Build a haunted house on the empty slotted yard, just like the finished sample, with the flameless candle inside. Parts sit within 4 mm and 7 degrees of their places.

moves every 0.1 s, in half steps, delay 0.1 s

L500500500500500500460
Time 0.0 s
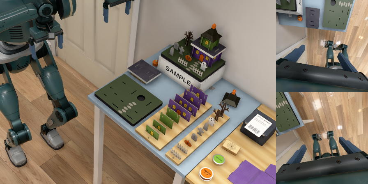C545 R434758557500600500423500436110e369716521 L503752620500600500423500436110e487708693

L507508503503510499460
L519520507506524496460
L526528510507532492460
L528530510507534492464
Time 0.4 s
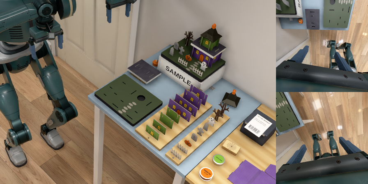C545 R434758557500600500423500436110e369716521 L505755621502600502416503446082e489709692

L526528510507536492500
L526528510507536492500
L528530510508536490500
L528530510510534491500
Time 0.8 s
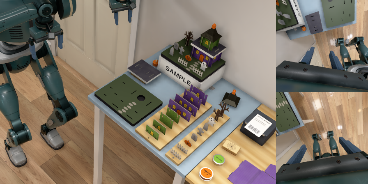C545 R434758557500600500423500436110e369716521 L511761623510599506405511471051e492714693

L526528510509534493500
L527528508507536492500
L529530509507536492500
L529530509507536492500
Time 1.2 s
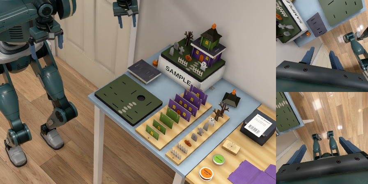C545 R434758557500600500423500436110e369716521 L517768625518598509402518498051e494718694

L527528508507534492500
L527526508508534490500
L529528509508534490500
L529528509509536493500
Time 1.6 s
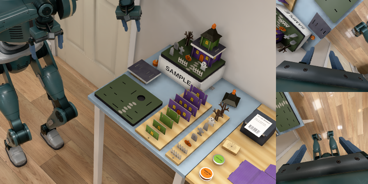C545 R434758557500600500423500436110e369716521 L523774627527596509406524525051e496723696

L527528508509536493500
L527528508507534492500
L527528508507534492500
L527528508507536492500
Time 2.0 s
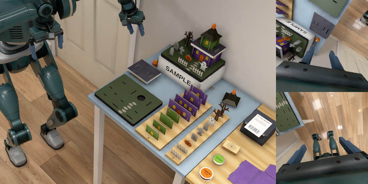C545 R434758557500600500423500436110e369716521 L529780629534594507418526551051e498731699

L527528508508536490500
L529528509508534490500e503558516
L528528506507534492500e496536518
L526528505509534493500
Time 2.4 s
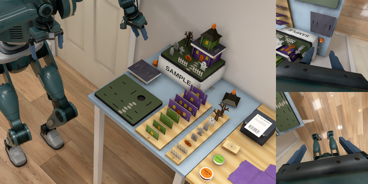C545 R434758557500600500423500436110e369716521 L535787631541591502437527572051e499743702

L525528507509534493500
L527530508507536492500
L527528508507536492500
L525526507507534492500
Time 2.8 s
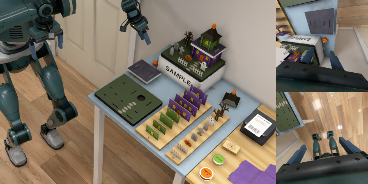C545 R434758557500600500423500436110e369716521 L541793632546589496460525588051e495739706

L526528505507534492500
L526528505507534492500
L526528505508536490500
L525528507507536492500
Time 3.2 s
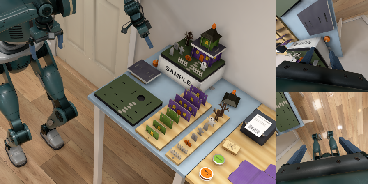C545 R434758557500600500423500436110e369716521 L547799633549586488486521597051e492734707

L525528507507536492500
L524528505507534492500
L522530504507534492500
L522532504507534492500
